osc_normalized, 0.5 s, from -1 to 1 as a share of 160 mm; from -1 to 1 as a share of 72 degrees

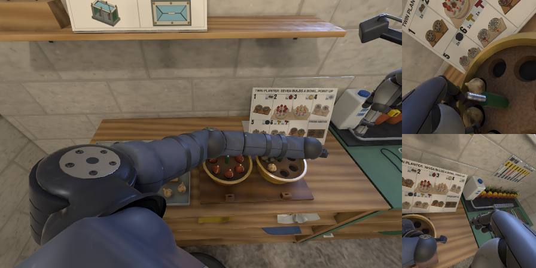R 553 -27 462, 0 0 -100, 100 0 0, 96, tips 15 -12 123, 21 106 124, 4 106 125, -13 107 122, -28 104 102. L 609 125 105, -21 22 -95, -72 -70 0, 15, tips 15 -25 124, 15 -67 125, 6 -44 68, -10 -40 61, -21 -39 55. Base. Head 43 47. Camera 108 54 698, 49 46 -74, 68 -73 0

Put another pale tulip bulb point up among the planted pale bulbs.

[0.000, 0.000, 0.000, 0.000, 0.000, 0.000, -1.00, 0.000, 0.000, 0.000, 0.000, 0.000, 0.000, 0.000, 0.000, 0.000, 0.000, 0.000, 0.000, 0.000, 0.000, 0.000, -0.007, 0.003, 0.135, -0.092, -0.110, -0.017, 0.99, 0.000, 0.000, 0.000, 0.005, 0.006, -0.002, 0.001, -0.001, -0.033, 0.000, -0.002, -0.009, -0.007, -0.007, -0.022, 0.000, 0.000, 0.000, 0.000, 0.000]
